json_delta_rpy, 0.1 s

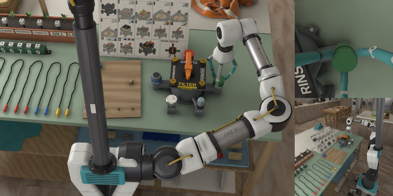R 573 -428 91, 1 -1 -100, -72 -70 0, 41, tips 0 -25 199, 24 14 199, -24 14 199. Base. Camera -454 -190 1411, 57 4 -82, 4 -100 -2

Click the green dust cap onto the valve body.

{"arm": {"position": {"x": 0.2, "y": 0.8, "z": 1.0}, "grip": 0.15}}
